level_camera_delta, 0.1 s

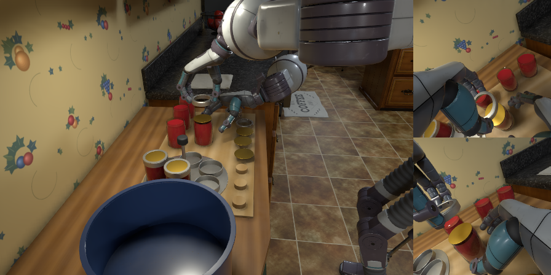R 7 482 938, -61 58 -54, -66 0 75, 71, tips 21 12 153, 30 103 154, 6 104 154. L -29 369 906, 0 100 0, 97 0 -26, 59, tips 22 -18 153, 34 -99 154, 9 -97 154. Base. Camera 551, -2 50 87, 100 4 0

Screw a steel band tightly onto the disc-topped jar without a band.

R479521482500500500492t500505500i500495500m500495500 L500501500500467500485t501481497i499510499m500511498 B500500500
